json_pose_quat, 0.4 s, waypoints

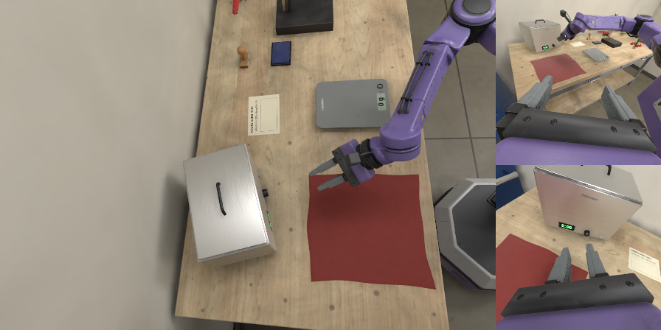R 587 -526 149, 72 -40 -57, -22 -91 36, 31. L 351 -10 251, 17 -93 -32, -98 -16 -8, 94. Camera 776 -348 937, -10 -39 -92, -74 64 -19
{"right": {"position": [0.587, -0.526, 0.149], "rotation": [0.213, 0.886, -0.025, 0.412], "gripper": 0.031}, "left": {"position": [0.351, -0.010, 0.251], "rotation": [0.353, 0.604, -0.545, 0.462], "gripper": 0.094}}

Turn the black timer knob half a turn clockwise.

{"right": {"position": [0.669, -0.598, 0.056], "rotation": [0.354, 0.865, -0.092, 0.342]}}
